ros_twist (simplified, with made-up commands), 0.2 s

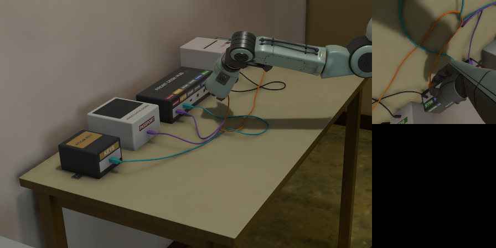R 699 -71 85, 20 -93 -30, 48 36 -80, 0, tips 24 64 144, 29 87 152, 7 49 77, -13 45 71. Base. Camera 340 1756 805, 24 -88 -42, -97 -24 -5

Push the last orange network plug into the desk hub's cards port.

twist: {linear: {x: 0.026, y: -0.027, z: 0.001}, angular: {x: -0.23, y: 0.52, z: 0.44}}
gripper: {position: 0.000}
thumb: {thumb_x: 0.000, thumb_y: 0.000, thumb_z: 0.000}
index: {index_x: 0.000, index_y: 0.000, index_z: 0.000}
middle: {middle_x: 0.000, middle_y: 0.000, middle_z: 0.000}
ring: {ring_x: 0.000, ring_y: 0.000, ring_z: 0.000}
cmd_vel: {linear: {x: 0.000, y: 0.000}, angular: {z: 0.00}}
